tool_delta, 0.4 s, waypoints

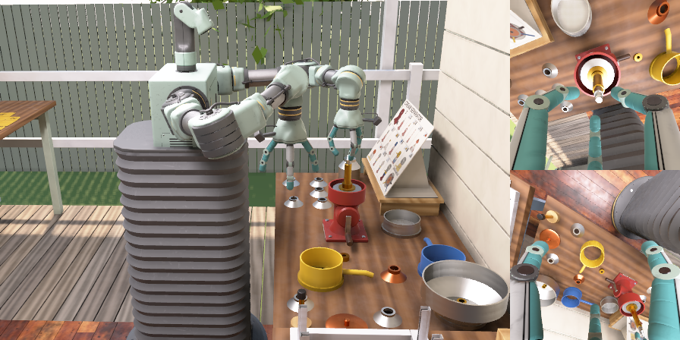R 84 511 1294, 0 100 0, 4 0 100, 142, tips 0 -82 147, 71 41 147, -71 41 147. L 294 574 1624, 0 100 0, 16 0 -99, 54, tips 0 35 146, 30 -17 146, -30 -17 147. Base. Camera 861, 0 36 93, 100 1 0

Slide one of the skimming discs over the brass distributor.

R500501500 L470331479500500500502t500500500i501499500m499500500 B500500500
